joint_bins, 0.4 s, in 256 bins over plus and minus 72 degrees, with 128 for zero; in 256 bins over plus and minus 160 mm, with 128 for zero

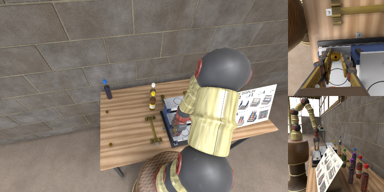R joints 45 -3 47 121 1 16 -116, 262 -228 852, 0 1 -100, 94 -33 0, 22. Torso joints 229. Base. Camera 39 151 1716, 55 -32 -77, -50 -87 0

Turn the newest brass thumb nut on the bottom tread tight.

128 129 127 129 127 128 195 23 128 128 128 128
